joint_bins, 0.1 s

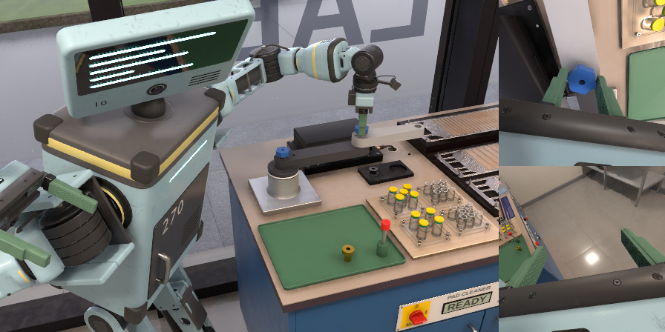R joints 123 133 -21 144 -43 81 21, 136 -365 449, 90 10 -42, 13 -99 4, 110. L joints 120 82 -96 94 93 -99 -158, 403 541 188, 0 0 -100, 17 -99 0, 41. Torso joints 489. Base. Camera 579 -755 860, -33 79 -52, 93 35 -5

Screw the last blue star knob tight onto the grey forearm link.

128 128 128 128 128 128 128 255 128 128 128 128 128 128 128 127 128 128 128 128
